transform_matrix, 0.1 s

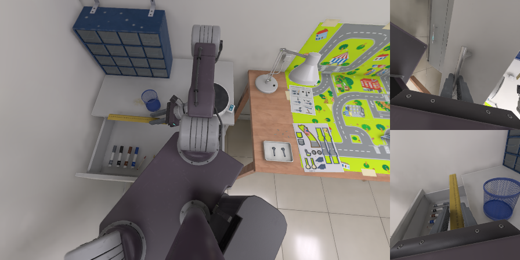R 347 -210 233, 73 53 -44, 57 -82 -4, 31. L 158 59 47, 17 -82 -55, 29 -49 82, 12. Camera -26 -47 937, 22 -31 -92, -81 -58 0
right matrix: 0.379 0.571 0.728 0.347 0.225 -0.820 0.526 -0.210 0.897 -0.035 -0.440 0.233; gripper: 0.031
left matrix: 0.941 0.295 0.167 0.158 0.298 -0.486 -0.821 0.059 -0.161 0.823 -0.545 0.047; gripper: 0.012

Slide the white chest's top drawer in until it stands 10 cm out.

right matrix: 0.364 0.575 0.732 0.355 0.226 -0.818 0.529 -0.246 0.903 -0.027 -0.428 0.274; gripper: 0.000
left matrix: 0.941 0.297 0.164 0.158 0.298 -0.489 -0.820 0.060 -0.163 0.820 -0.549 0.047; gripper: 0.000
